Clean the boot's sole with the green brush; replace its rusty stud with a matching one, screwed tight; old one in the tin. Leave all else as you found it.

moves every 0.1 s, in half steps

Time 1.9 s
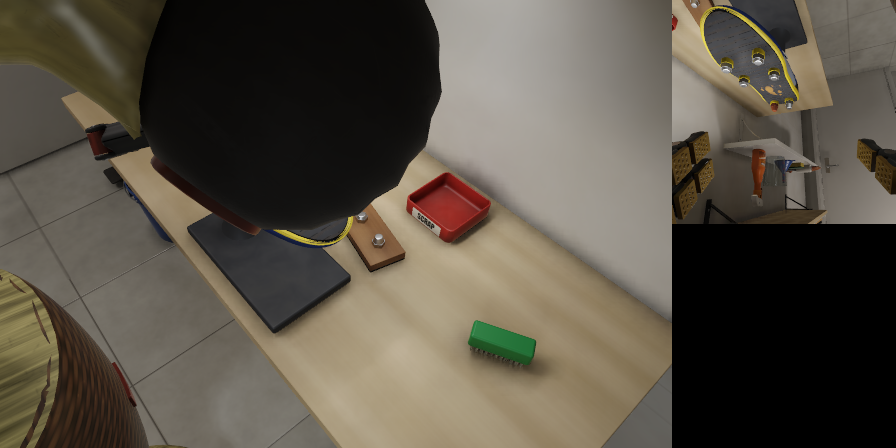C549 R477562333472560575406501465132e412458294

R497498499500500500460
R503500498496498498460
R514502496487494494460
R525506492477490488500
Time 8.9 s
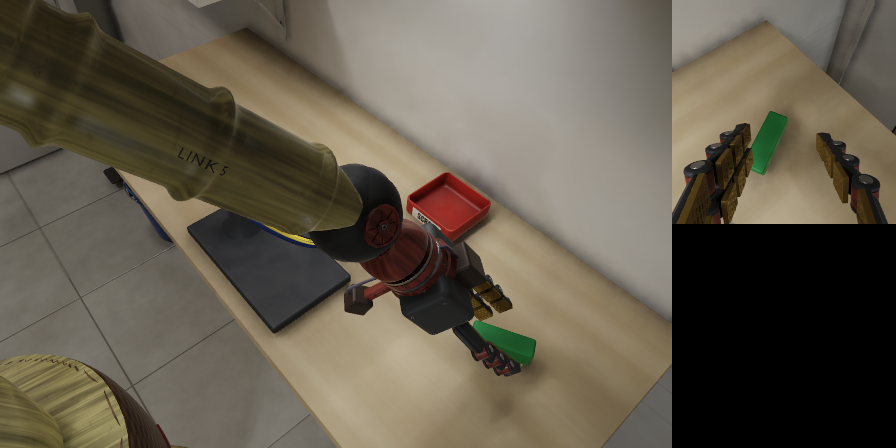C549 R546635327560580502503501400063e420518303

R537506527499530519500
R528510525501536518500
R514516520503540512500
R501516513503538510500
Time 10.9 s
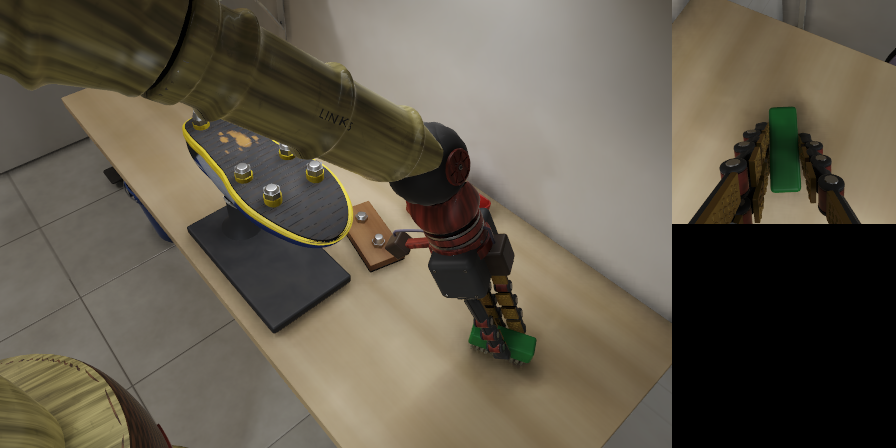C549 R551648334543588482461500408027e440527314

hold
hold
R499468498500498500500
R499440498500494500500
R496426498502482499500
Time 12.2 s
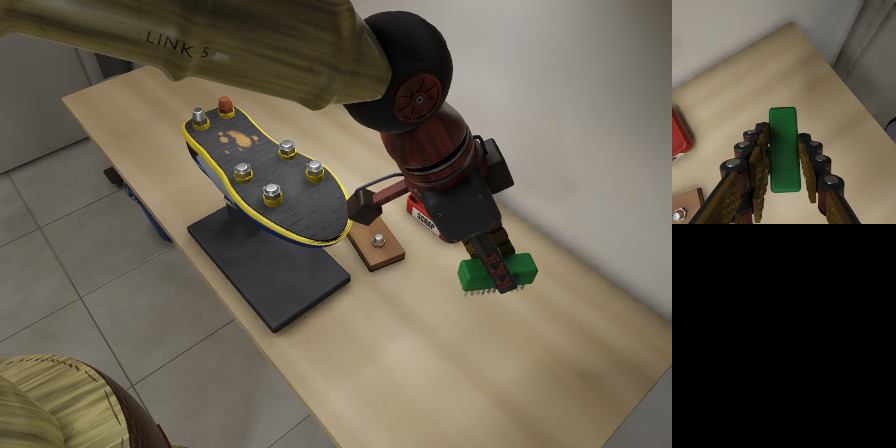C549 R542612335547588506513500401027e412513302

R426414524501472502500
R418422529501474502500
R413430534501476502500
R408440537499478503500
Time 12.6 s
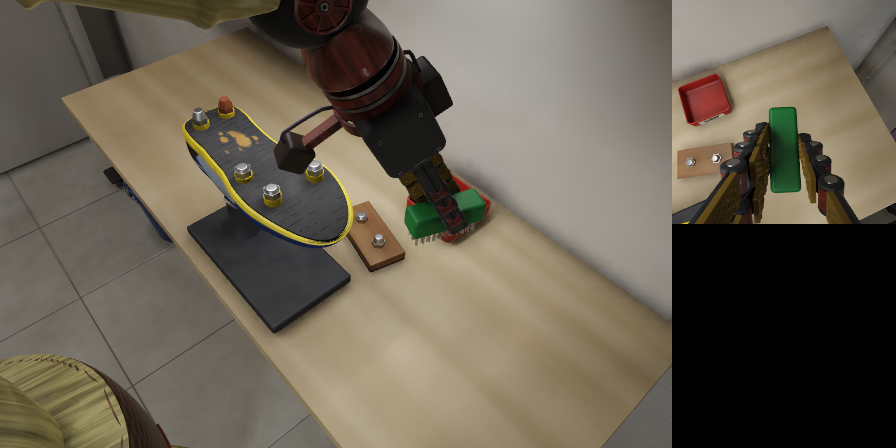C549 R523593342545588516534500406027e395510296

R406446538499478503500
R403454540501478502500
R401462544501480502500
R399474549501482502500
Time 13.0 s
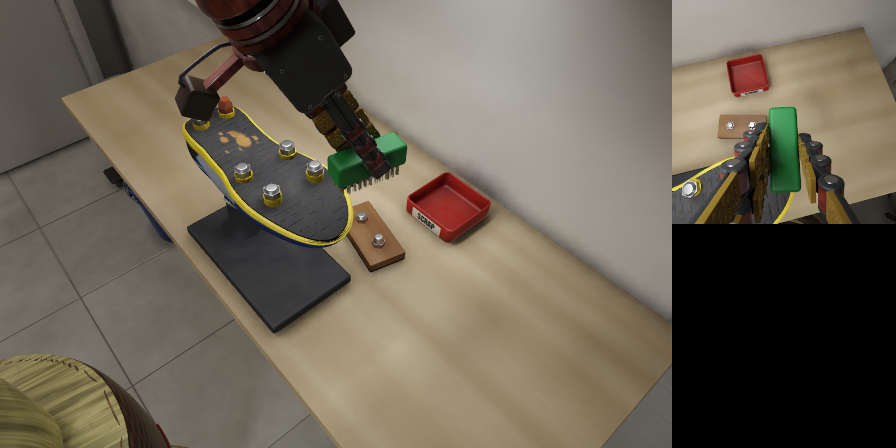C549 R503583351542588522548499412027e380511289

R400484551499484503500
R402494554499484503500
R403500556502486503500
R407510559502486503500
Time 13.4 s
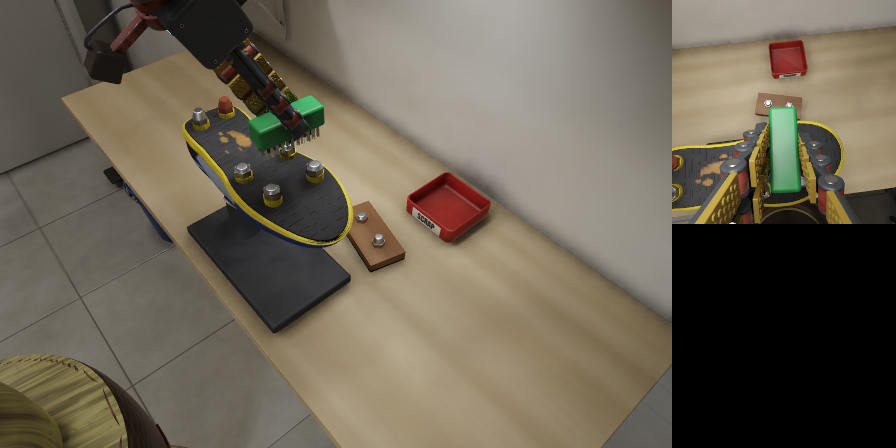C549 R485581361540588526557499418027e373513279

R415516556502488503500
R435516547502490503500
R456512532
R477506516501496502500
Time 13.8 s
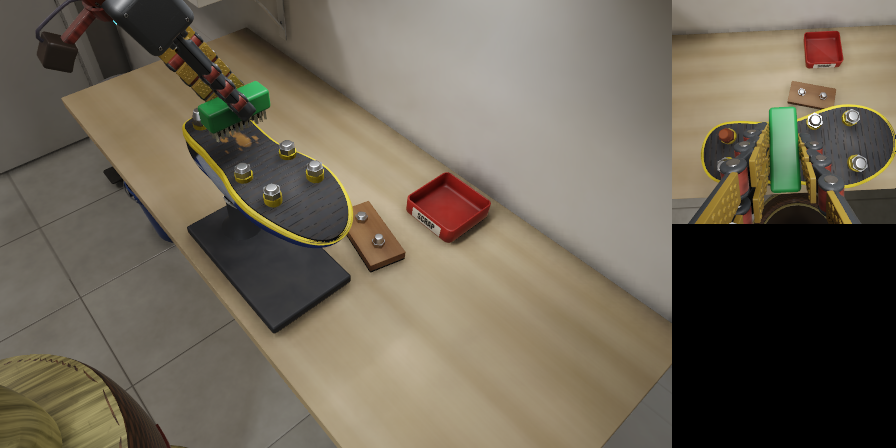C549 R468585373537588529563500422027e375514273

hold
hold
hold
hold
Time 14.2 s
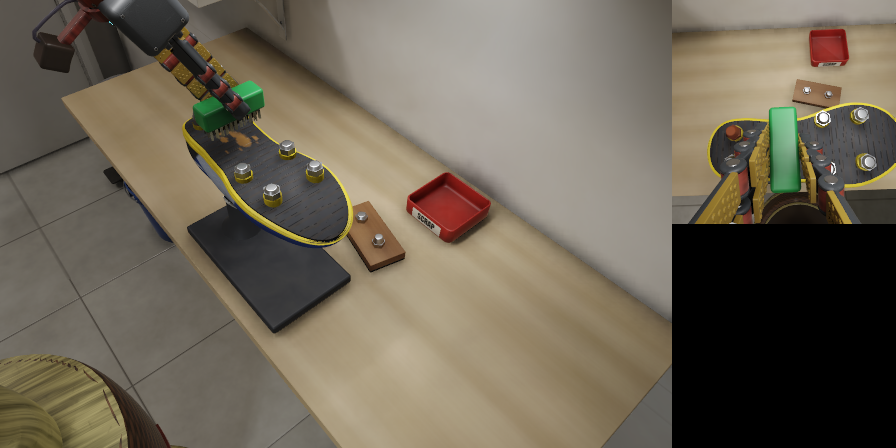C549 R467585374536588530564500423027e375514273

R502518503
R507538508
R506540506
R505526504
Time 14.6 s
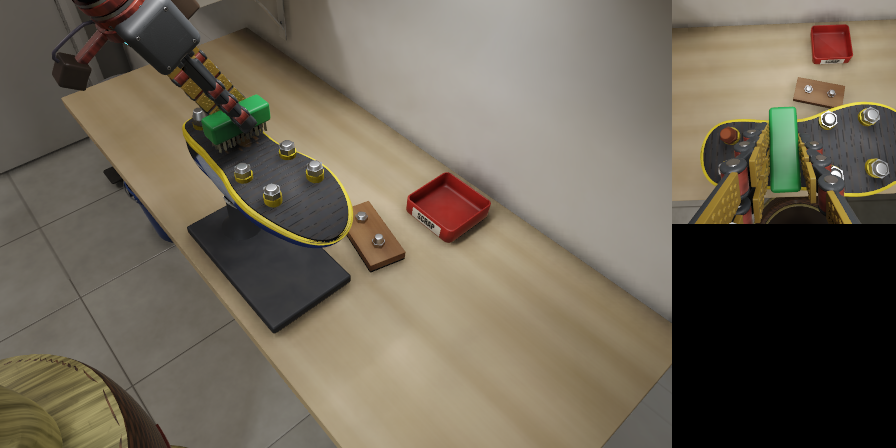C549 R468592376536589530564500423027e377514275

R516512512
R525502520
R506500503
R478500478
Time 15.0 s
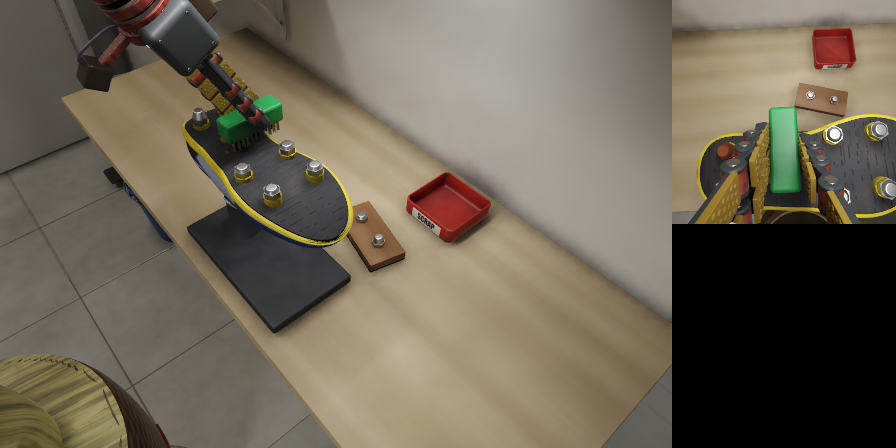C549 R471593379536588530564500423027e380513278

R458500460
R460502463
R490502490
R524502518
